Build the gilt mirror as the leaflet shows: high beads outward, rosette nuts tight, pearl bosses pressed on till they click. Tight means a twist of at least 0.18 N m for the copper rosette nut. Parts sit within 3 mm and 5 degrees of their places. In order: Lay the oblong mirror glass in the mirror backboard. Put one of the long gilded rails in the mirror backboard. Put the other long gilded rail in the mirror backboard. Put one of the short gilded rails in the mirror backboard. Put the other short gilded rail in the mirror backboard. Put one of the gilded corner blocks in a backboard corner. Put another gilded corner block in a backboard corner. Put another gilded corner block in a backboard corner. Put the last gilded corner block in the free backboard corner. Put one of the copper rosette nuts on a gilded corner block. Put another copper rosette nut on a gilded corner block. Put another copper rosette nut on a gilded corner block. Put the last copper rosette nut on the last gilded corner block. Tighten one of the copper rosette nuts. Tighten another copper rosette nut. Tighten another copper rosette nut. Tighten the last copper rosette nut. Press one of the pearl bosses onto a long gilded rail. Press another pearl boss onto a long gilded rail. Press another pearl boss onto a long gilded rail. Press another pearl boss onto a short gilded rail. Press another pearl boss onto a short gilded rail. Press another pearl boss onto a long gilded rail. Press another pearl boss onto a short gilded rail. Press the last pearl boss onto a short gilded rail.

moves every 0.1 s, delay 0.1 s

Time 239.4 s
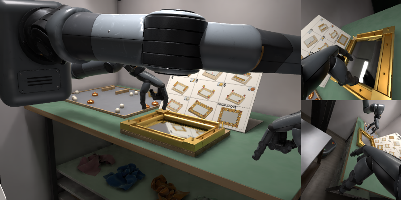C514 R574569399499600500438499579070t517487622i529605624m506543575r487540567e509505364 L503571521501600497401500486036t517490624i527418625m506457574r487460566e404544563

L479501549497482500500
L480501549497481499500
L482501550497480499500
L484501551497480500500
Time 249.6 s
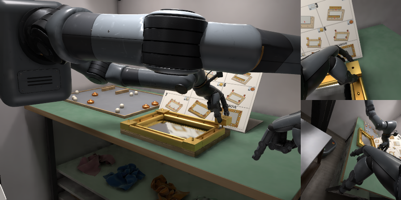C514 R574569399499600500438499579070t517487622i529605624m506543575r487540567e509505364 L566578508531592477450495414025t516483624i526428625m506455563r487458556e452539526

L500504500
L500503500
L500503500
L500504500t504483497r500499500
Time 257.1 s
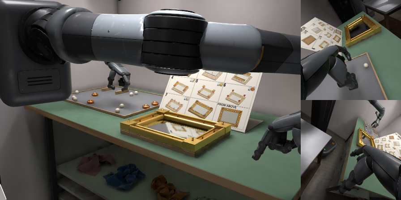C514 R574569399499600500438499579070t517487622i529605624m506543575r487540567e509505364 L462571585494600493413499549027t517483608i527424609m506456575r487460567e363513570

L455500533502519498500
L455501534502520498500
L456504533502520498500
L460513530502517498500
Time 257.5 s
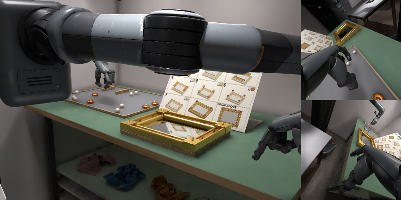C514 R574569399499600500438499579070t517487622i529605624m506543575r487540567e509505364 L442571600497600498431499573027t517483608i527424609m506456575r487460567e360511569

L465524526502515498500
L475530518501511498500
L489529508e507513501
L497521502
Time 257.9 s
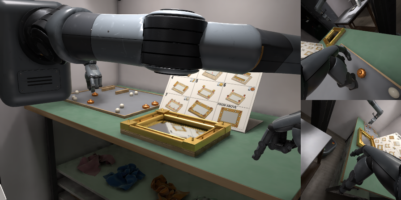C514 R574569399499600500438499579070t517487622i529605624m506543575r487540567e509505364 L427580611500600501449500586027t517483608i527424609m506456575r487460567e362516569

hold
L500501500
hold
hold
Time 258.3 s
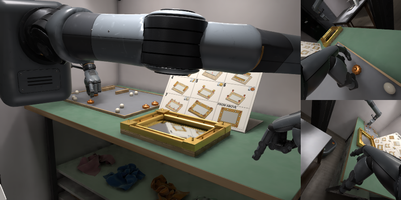C514 R574569399499600500438499579070t517487622i529605624m506543575r487540567e509505364 L426585612500600501450499587027t517483608i527424609m506456575r487460567e363518569

L500503500
L500506499
L500510498
L500514499
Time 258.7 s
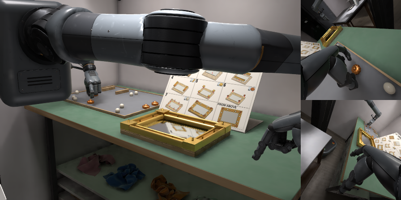C514 R574569399499600500438499579070t517487622i529605624m506543575r487540567e509505364 L426586612500600501450499587027t517483608i527424609m506456575r487460567e363519569

L500514500
L500512500
L500509500
L500505499
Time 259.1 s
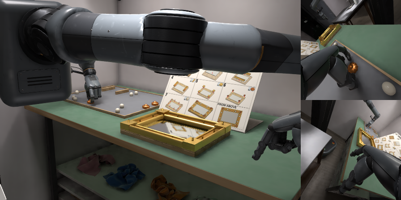C514 R574569399499600500438499579070t517487622i529605624m506543575r487540567e509505364 L426592611500600501450499587027t517483608i527424609m506456575r487460567e364522569

L500502500
hold
L500500500
hold
Lt500499500
Lt500495500i500506500
Li499510500
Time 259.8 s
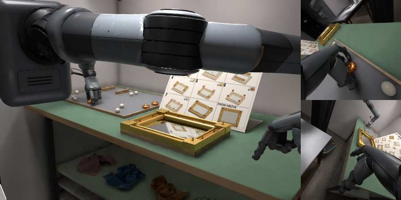C514 R574569399499600500438499579070t517487622i529605624m506543575r487540567e509505364 L426594611500600501450499587027t517483608i527424609m506456575r487460567e365523568

Lt500496500i500505500
Li500502500
Lt500498499i500503498m500500499r500500499
Lt501492497i499510495m500500497r500500497
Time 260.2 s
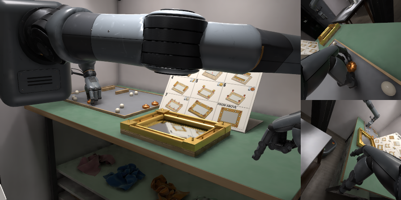C514 R574569399499600500438499579070t517487622i529605624m506543575r487540567e509505364 L426594611500600501450499587019t517479608i526430609m506456575r487460567e365523568

Lt502485495i499516493
Lm500500497r500500497
Lt503483495i499515494m500500497r500500497
Lt503484495m500500497r500500497
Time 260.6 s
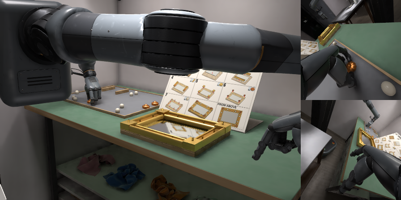C514 R574569399499600500438499579070t517487622i529605624m506543575r487540567e509505364 L426594611500600501450499587016t516477607i526433608m506456572r487460564e365523568

Lt503486496i499514495m500500497r500500497
Lt503488496i499513494m500500497r500500497
L500492500t503489497i499513495m500500497
L500481500t503490497i499512495m500500497r500499498
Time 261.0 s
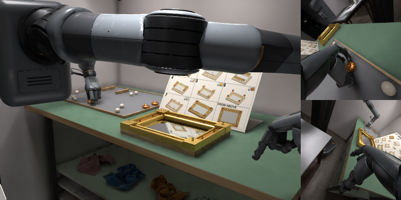C514 R574569399499600500438499579070t517487622i529605624m506543575r487540567e509505364 L426594611500600501450499587016t516476608i526433609m506456568r487460560e365523568

L503469499t503491497i499511496m500500497r500499498
L508459497t503492497m500499498
L521463492i499510496m500499498r500499499
L536475486t503493497e511494506
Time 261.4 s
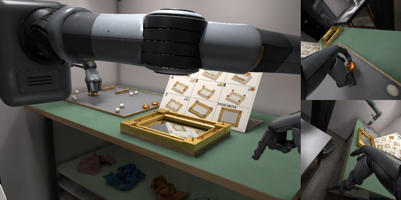C514 R574569399499600500438499579070t517487622i529605624m506543575r487540567e509505364 L428581611500600501450499587016t516476608i526432609m506456564r487459557e362517569

L544487482r500499499
L547494480500499500500i499510496
L547499478
L546499477t502493498
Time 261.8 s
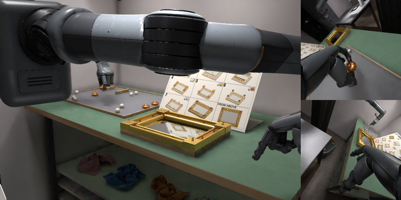C514 R574569399499600500438499579070t517487622i529605624m506543575r487540567e509505364 L446574603500600501449499586017t517477608i526432609m506455563r486458556e369518571

L546499475
L545500474500499500500
L544500472
L543499471500499499500
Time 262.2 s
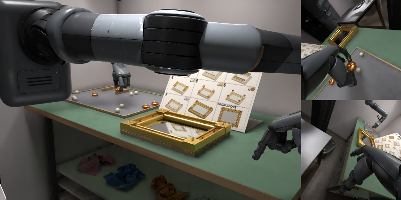C514 R574569399500600500438499579070t517487622i529605624m506543575r487540567e509505364 L467574592499600501449499586017t517477608i526432609m506455563r486458556e381524573

L541499470
L540499469
L540499468e528505498
L540500466500499500500
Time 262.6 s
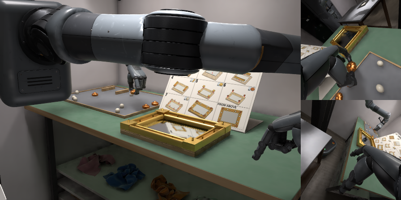C514 R574569399500600500438499579070t517487622i529605624m506543575r487540567e509505364 L485574579500600500448499585017t517477608i526432609m506455563r486458556e393529572

L538500465
L537500464500499499500
L535502464
L532506465
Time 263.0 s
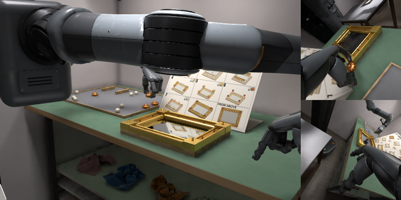C514 R574569399500600500438499579070t517487622i529605624m506543575r487540567e509505364 L503574563500600500447499585017t517477608i526432609m506455563r486458556e407532570

L525511472
L515516483
L506514492
hold
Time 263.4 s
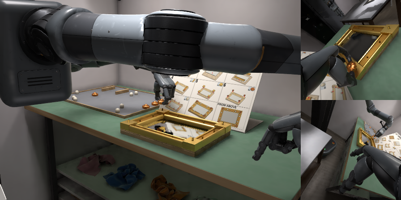C514 R574569399499600500438499579070t517487622i529605624m506543575r487540567e509505364 L514579551500600500447499584017t517477608i526432609m506455563r486458556e416535565

hold
hold
L500500500
L501502500
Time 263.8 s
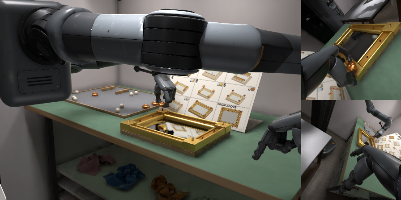C514 R574569399499600500438499579070t517487622i529605624m506543575r487540567e509505364 L514580551500600501447500585017t517477608i526432609m506455563r486458556e416536565

L501504501
L500504501
L499503500
L500503499
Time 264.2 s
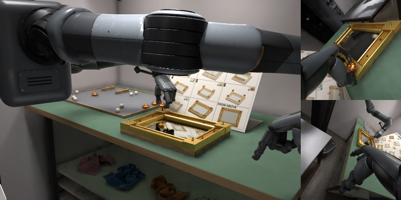C514 R574569399499600500438499579070t517487622i529605624m506543575r487540567e509505364 L515582551500600500446500584017t517477608i526432609m506455563r486458556e417536565

L500503500
L500502500
L500502500
L500503500
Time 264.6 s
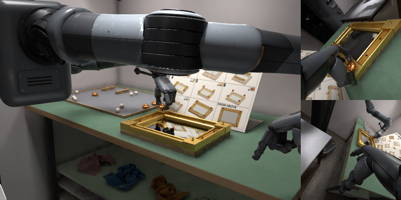C514 R574569399499600500438499579070t517487622i529605624m506543575r487540567e509505364 L515583551500600501446500584017t517477608i526432609m506455563r486458556e417536564

hold
L500502500
L500502500
L500503500
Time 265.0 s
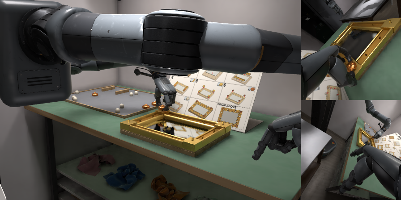C514 R574569399500600500438499579070t517487622i529605624m506543575r487540567e509505364 L515584551501600501447500585017t517477608i526432609m506455563r486458556e417537564

hold
L500500500
hold
hold
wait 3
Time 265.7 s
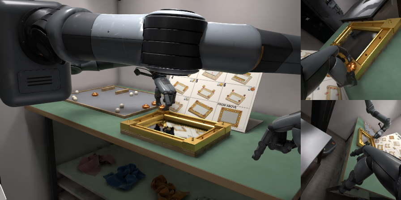C514 R574569399499600500438499579070t517487622i529605624m506543575r487540567e509505364 L515584551500600501447500585017t517477608i526432609m506455563r486458556e417537564

Lt501494498i499507497
L500500500t501498499i500503499
Lt500501500i500499500
L500498499t500502500
L500488499t500502500i500499500
L499477503500499500500t500503500i500498500
L492477517500493500500t500505500i500494500m500500502r500501502
L483484533500487500500i500494500m500501506r500501505
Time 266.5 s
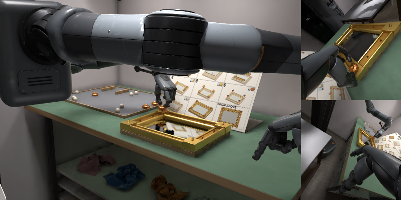C514 R574569399499600500438499579070t517487622i529605624m506543575r487540567e509505364 L515579551500600500446500584021t517480608i526430609m506455563r486458556e416535565

L477493542500485500500m500500506r500500506
L475498546500484500500m500500506r500501506
L474500546500483500500m500500505r500501505
L473500545500483500500m500501505r500501504
